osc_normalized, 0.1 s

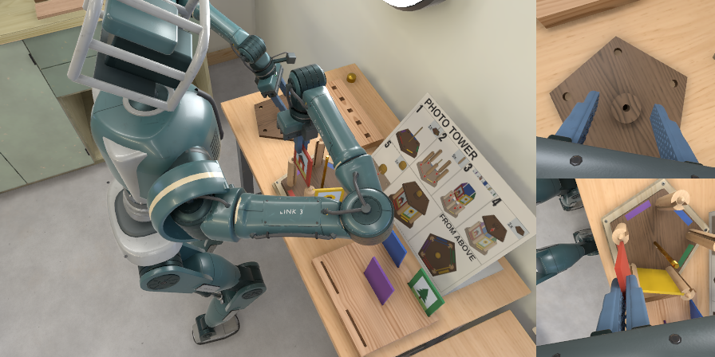R 331 -92 245, 0 0 -100, 100 0 0, 4. L 424 211 78, 39 -25 -89, -55 -84 -1, 59. Base. Camera 24 -649 1052, 20 52 -83, 93 -38 -1

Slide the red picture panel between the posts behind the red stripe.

[-0.001, -0.001, -0.012, 0.000, 0.000, 0.000, 1.00, 0.000, 0.000, 0.000, 0.000, 0.000, 0.000, -0.08, 0.000, 0.000, 0.000]
